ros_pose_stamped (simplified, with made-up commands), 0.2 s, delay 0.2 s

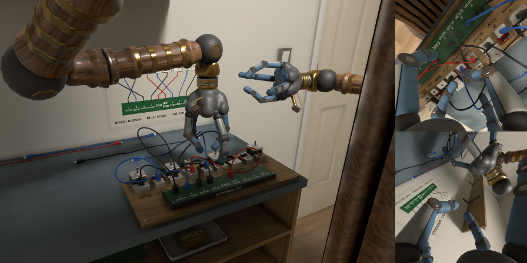R 583 -216 253, 33 94 0, 0 0 100, 24, tips 0 -22 179, 146 0 157, 0 22 178, -146 0 158. L 494 -4 94, -3 0 -100, 1 100 0, 28, tips 0 22 178, 85 0 179, 1 -26 179, -85 0 179. Base. Camera -176 386 451, 82 -44 -37, -47 -88 1
right_pose: {position: {x: 0.5827, y: -0.2164, z: 0.2532}, orientation: {x: 0.120, y: 0.698, z: 0.696, w: 0.117}}
right_gripper: {position: 0.0237}
right_thumb: {thumb_x: 0.0000, thumb_y: -0.0215, thumb_z: 0.1789}
right_index: {index_x: 0.1459, index_y: 0.0000, index_z: 0.1575}
right_middle: {middle_x: 0.0001, middle_y: 0.0218, middle_z: 0.1785}
right_ring: {ring_x: -0.1457, ring_y: 0.0000, ring_z: 0.1579}
left_pose: {position: {x: 0.4941, y: -0.0041, z: 0.0938}, orientation: {x: -0.003, y: -1.000, z: 0.001, w: 0.013}}
left_gripper: {position: 0.0276}
left_thumb: {thumb_x: 0.0000, thumb_y: 0.0215, thumb_z: 0.1783}
left_index: {index_x: 0.0848, index_y: -0.0001, index_z: 0.1790}
left_middle: {middle_x: 0.0007, middle_y: -0.0257, middle_z: 0.1790}
left_ring: {ring_x: -0.0847, ring_y: 0.0000, ring_z: 0.1787}
base: {forward: 0.0000, left: 0.0000, turn_left: 0.000}

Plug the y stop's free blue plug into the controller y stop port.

right_pose: {position: {x: 0.5829, y: -0.2165, z: 0.2532}, orientation: {x: 0.120, y: 0.698, z: 0.696, w: 0.117}}
right_thumb: {thumb_x: 0.0000, thumb_y: -0.0214, thumb_z: 0.1783}
right_index: {index_x: 0.1459, index_y: 0.0000, index_z: 0.1574}
right_middle: {middle_x: 0.0001, middle_y: 0.0216, middle_z: 0.1790}
right_ring: {ring_x: -0.1449, ring_y: 0.0000, ring_z: 0.1578}
left_pose: {position: {x: 0.5091, y: -0.0004, z: 0.1581}, orientation: {x: 0.013, y: -1.000, z: 0.001, w: 0.001}}
left_gripper: {position: 0.0246}
left_thumb: {thumb_x: 0.0000, thumb_y: 0.0213, thumb_z: 0.1785}
left_index: {index_x: 0.0849, index_y: -0.0001, index_z: 0.1789}
left_middle: {middle_x: 0.0000, middle_y: -0.0221, middle_z: 0.1791}
left_ring: {ring_x: -0.0852, ring_y: 0.0000, ring_z: 0.1787}
base: {forward: 0.0001, left: 0.0000, turn_left: 0.000}
